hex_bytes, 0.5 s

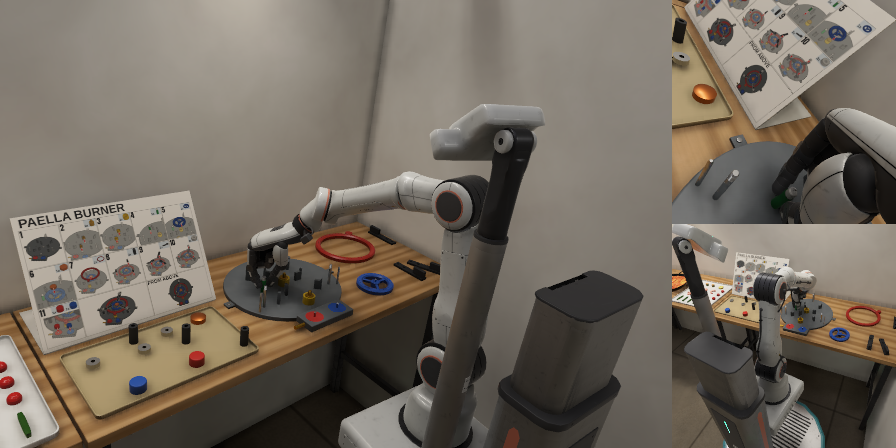R -116 717 1234, -6 100 -2, -97 -5 23, 0, tips 3 56 173, 25 77 176, 10 64 89, -15 61 80, -32 59 72. Base. Camera 760, 5 39 92, 99 -12 0

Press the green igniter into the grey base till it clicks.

7FF7FE800800800800DB389F72082A7CF9258197FA7EF8768117D18618057DC8548007FD7FD
